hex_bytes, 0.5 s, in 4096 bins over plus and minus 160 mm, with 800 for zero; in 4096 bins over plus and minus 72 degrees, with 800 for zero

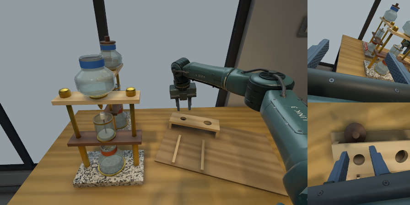R 144 361 614, 18 97 16, 98 -16 -12, 40. L -416 194 106, 8 7 99, 98 -16 -7, 110. Base. Head -28 29. Camera 462, 0 48 88, 100 0 0

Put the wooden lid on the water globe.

90780D8F88B47FD936A21800800800800800800000800800800800800
